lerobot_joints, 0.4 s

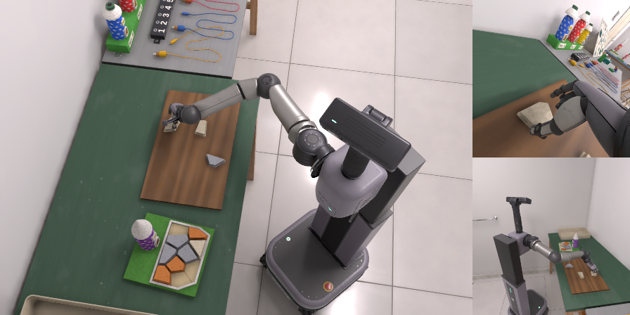R joints 94 106 73 90 46 69 -63, 312 -662 962, 32 -14 -94, -40 -92 0, 43, tips 12 1 105, 12 77 106, 5 36 62, -8 34 56. Torso joints 830. Base. Camera 700 300 2614, -26 -37 -89, -80 60 -1
{"j1.pos": 94.4, "j2.pos": 106.2, "j3.pos": 72.8, "j4.pos": 89.6, "j5.pos": 46.1, "j6.pos": 68.8, "j7.pos": -62.8, "grip.pos": 54, "thumb_x.pos": 12.4, "thumb_y.pos": 0.9, "thumb_z.pos": 104.6, "index_x.pos": 12.1, "index_y.pos": 77.3, "index_z.pos": 105.7, "middle_x.pos": 5.4, "middle_y.pos": 36.2, "middle_z.pos": 62.3, "ring_x.pos": -8.1, "ring_y.pos": 33.9, "ring_z.pos": 55.5, "t1.pos": 830.4, "forward.pos": 0.0, "left.pos": 0.0, "turn_left.pos": 0.0}

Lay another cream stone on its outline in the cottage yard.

{"j1.pos": 93.7, "j2.pos": 105.3, "j3.pos": 69.9, "j4.pos": 88.6, "j5.pos": 45.6, "j6.pos": 66.1, "j7.pos": -60.3, "grip.pos": 47, "thumb_x.pos": 12.4, "thumb_y.pos": 4.9, "thumb_z.pos": 104.6, "index_x.pos": 12.1, "index_y.pos": 74.3, "index_z.pos": 105.7, "middle_x.pos": 5.4, "middle_y.pos": 36.8, "middle_z.pos": 61.8, "ring_x.pos": -8.1, "ring_y.pos": 33.9, "ring_z.pos": 55.6, "t1.pos": 830.4, "forward.pos": 0.2, "left.pos": 0.0, "turn_left.pos": 0.0}
